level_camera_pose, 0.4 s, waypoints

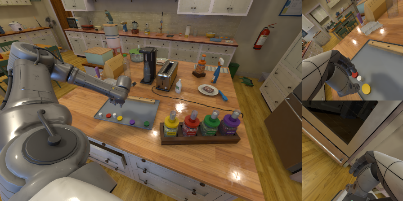R 221 1130 -328, 0 100 0, -23 0 -97, 30, tips 15 28 134, 25 74 135, 6 74 135, -11 74 131. L -225 540 601, 1 100 0, 84 -1 -55, 31, tips 15 -27 134, 26 -74 136, 6 -74 135, -11 -43 71. Base. Head 35 40. Camera 1602, 0 65 76, 100 0 0
R555782168500600500477500403030t500500500i500500500m500500500r500500500 L444635400501600500584499445031t500500500i500500500m500500500r500500500 B500500500 E500500

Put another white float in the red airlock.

R555783168500600500477500403030t499500500 L430641403500600500590500456030t500501500r499500500
